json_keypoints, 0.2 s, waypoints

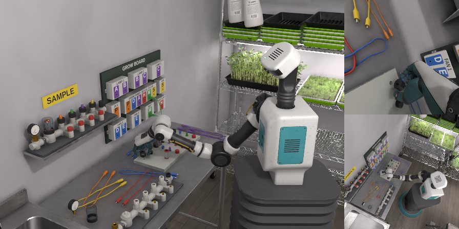R 578 -375 41, 1 -33 -94, 100 2 0, 25, tips 15 19 124, 15 75 125, 7 44 74, -10 40 66, -21 39 60. Base. Camera 411 1253 975, 1 -92 -40, -100 -1 0
{"arm": {"points": [576.8, -335.5, 154.5, 555.2, -375.6, 41.2, 600.2, -374.7, 41.3], "thumb": [15.3, 19.0, 124.3], "index": [15.4, 74.5, 125.5], "middle": [6.5, 43.6, 74.1], "ring": [-9.7, 40.4, 66.0], "little": [-21.5, 38.8, 59.6]}, "base": [0.0, 0.0, 0.000]}

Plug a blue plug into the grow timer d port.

{"arm": {"points": [576.6, -316.3, 145.0, 555.1, -375.3, 40.3, 600.1, -374.5, 40.3], "thumb": [15.1, 19.0, 124.3], "middle": [6.5, 43.4, 73.7], "little": [-21.3, 38.7, 59.6]}, "base": [0.1, -0.1, 0.000]}
